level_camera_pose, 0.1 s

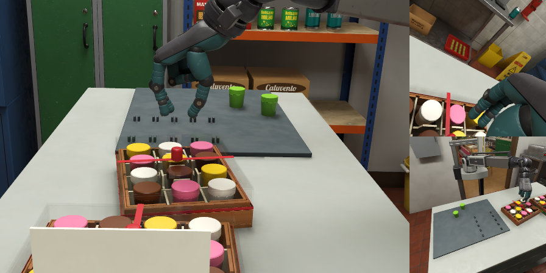R -31 214 743, 1 100 2, -94 1 34, 26, tips 15 27 121, 24 69 122, 6 68 123, -8 30 72, -18 31 65. Base. Camera 1240, 1 33 94, 100 -3 0
R492554436501600502406501534026t500500500i500500500m500500500r500500500l500500500 B500500500

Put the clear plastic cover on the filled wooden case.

R495544437502600502406501534027i500499500r499501502l500500504
